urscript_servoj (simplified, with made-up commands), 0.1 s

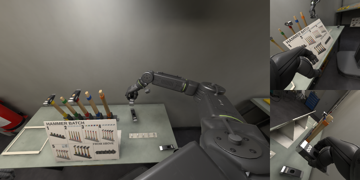R joints 60 58 -67 101 94 -56 -29, 509 -192 280, -3 4 -100, 45 89 2, 27, tips 12 20 104, 19 59 106, 4 60 106, -8 35 47, -18 35 43. L joints 16 90 -44 87 136 -67 -70, 341 443 236, -34 -18 -92, -57 82 5, 23, tips 13 -21 105, 20 -58 105, 5 -57 105, -8 -34 55, -18 -33 49. Torso joints 808. Base. Head -25 44. Camera 129 -35 762, 65 -31 -70, -43 -90 0
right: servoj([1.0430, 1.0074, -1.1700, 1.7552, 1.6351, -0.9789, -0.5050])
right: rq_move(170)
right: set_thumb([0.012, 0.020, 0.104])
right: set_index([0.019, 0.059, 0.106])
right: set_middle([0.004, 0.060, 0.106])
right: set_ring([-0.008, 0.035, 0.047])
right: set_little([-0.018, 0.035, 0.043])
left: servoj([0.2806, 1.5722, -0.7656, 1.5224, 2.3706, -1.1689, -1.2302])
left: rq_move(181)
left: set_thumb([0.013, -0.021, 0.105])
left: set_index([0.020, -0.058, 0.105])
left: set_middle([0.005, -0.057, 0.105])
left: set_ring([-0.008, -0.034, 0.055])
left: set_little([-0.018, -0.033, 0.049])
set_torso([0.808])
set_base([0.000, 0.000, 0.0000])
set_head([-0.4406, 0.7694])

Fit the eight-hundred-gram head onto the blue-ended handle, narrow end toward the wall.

right: servoj([1.1685, 0.9080, -1.1639, 1.7643, 1.6003, -1.0458, -0.3467])
right: rq_move(217)
right: set_thumb([0.015, 0.046, 0.095])
right: set_index([0.018, 0.045, 0.102])
right: set_middle([0.004, 0.047, 0.100])
right: set_ring([-0.009, 0.034, 0.047])
left: servoj([0.2792, 1.5746, -0.7668, 1.5233, 2.3744, -1.1673, -1.2334])
left: set_thumb([0.013, -0.022, 0.105])
set_base([0.000, 0.000, -0.0003])
